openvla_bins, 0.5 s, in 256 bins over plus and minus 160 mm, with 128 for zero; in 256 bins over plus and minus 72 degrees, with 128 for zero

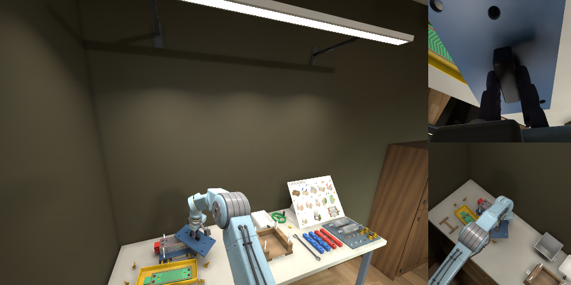R -106 495 769, -10 98 19, 51 -12 85, 17. Base. Camera 773, 0 -98 -21

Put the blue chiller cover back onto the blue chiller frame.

74 124 142 133 70 108 0 128 128 128
